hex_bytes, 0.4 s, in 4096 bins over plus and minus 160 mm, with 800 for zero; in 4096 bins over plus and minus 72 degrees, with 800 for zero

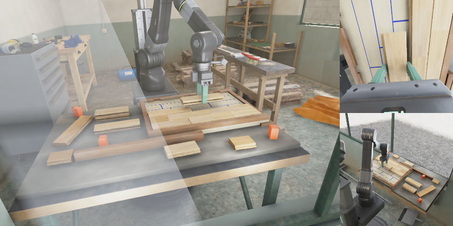R 116 345 853, -1 100 0, 22 0 -98, 55. Base. Camera 1226, -2 43 90, 100 5 0

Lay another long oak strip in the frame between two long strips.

9677EA85B800800800963800800800
